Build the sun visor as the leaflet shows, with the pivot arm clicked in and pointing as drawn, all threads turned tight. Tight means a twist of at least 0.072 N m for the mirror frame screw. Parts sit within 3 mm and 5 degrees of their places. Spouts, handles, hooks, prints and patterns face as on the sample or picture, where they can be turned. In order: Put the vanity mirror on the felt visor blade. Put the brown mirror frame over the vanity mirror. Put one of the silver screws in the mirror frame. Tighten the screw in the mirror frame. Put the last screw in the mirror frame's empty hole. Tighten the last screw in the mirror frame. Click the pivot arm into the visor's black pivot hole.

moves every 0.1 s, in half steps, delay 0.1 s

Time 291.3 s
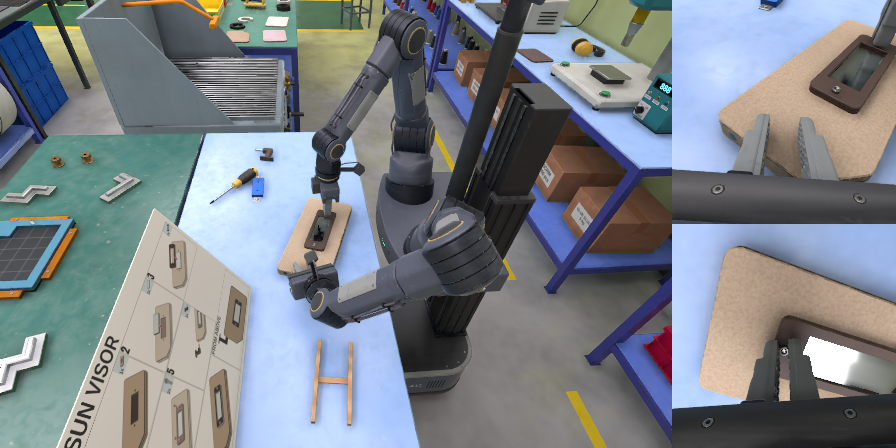C544 R500688456500600500497500400007e544571485 L484688406467542585593500536024e551603341

R502500502500606502500e533506457
R502498502500608502500
R502498502500610500500
R502500502500608500500
R502500502500608500500
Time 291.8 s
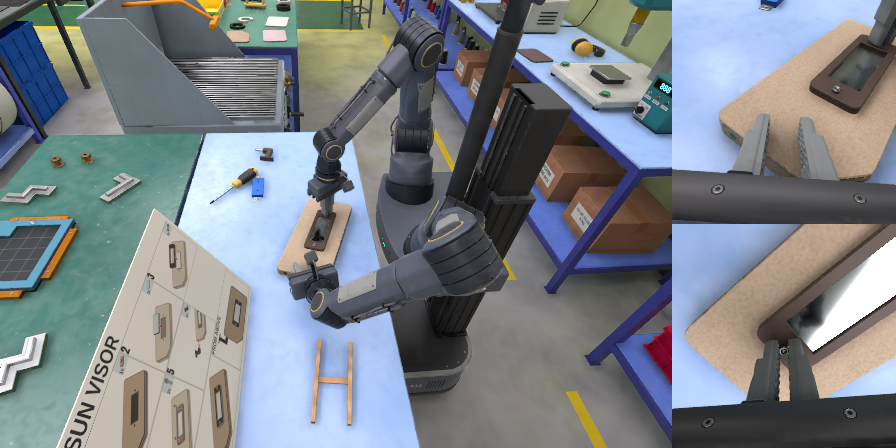C544 R500688455500600500415500447007e552573474 L484688406467542585593500536024e551603341

R502500502500610500500
R502500502500608500500
R502500502500608500500
R502500502500608500500e533530447
R502500502500610500500
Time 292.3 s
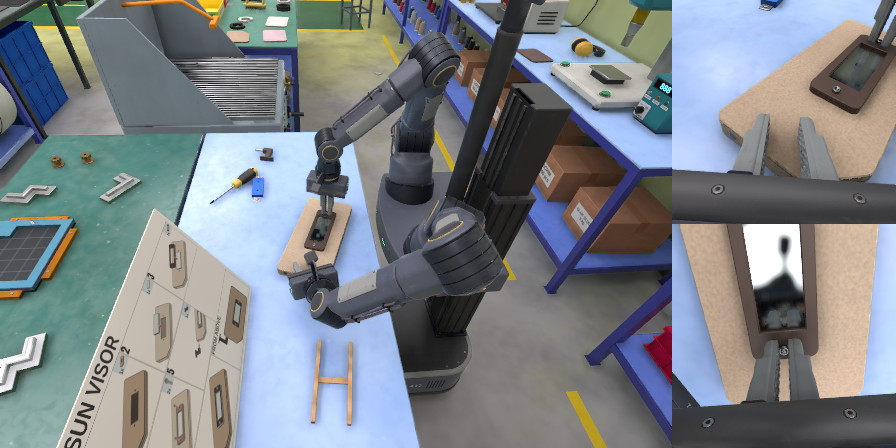C544 R500688455500600500410500543007e560579461 L484688406467542585593500536024e551603341

R500500502500610500500
R500500504500602500500
R500500502500566500500
hold
hold
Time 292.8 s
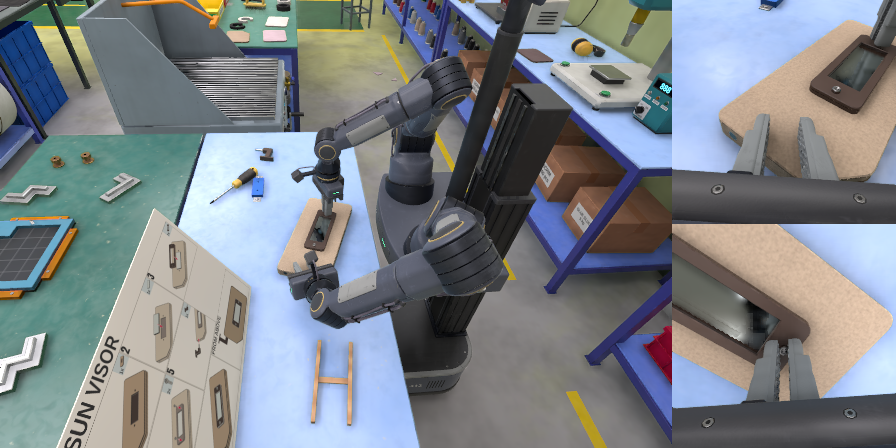C544 R500688455500600500458501591007e564585453 L484688406467542585593500536024e551603341

hold
R502500504500528502500
R502500504500556502500
R502500504502568500500e521540456
R500500502502564498513e525566437
